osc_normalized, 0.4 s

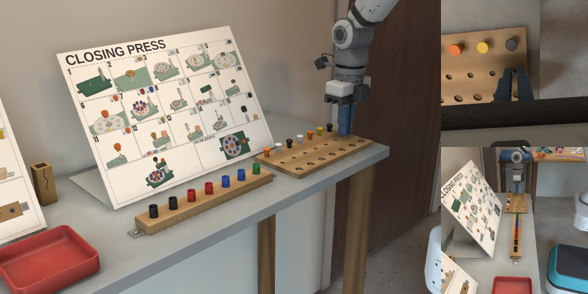R 541 35 23, 0 1 -100, 22 -98 -1, 8. Camera -276 777 424, 83 -42 -38, -46 -89 -3

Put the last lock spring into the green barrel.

[0.000, 0.006, 0.122, 0.000, 0.000, 0.000, 0.90]
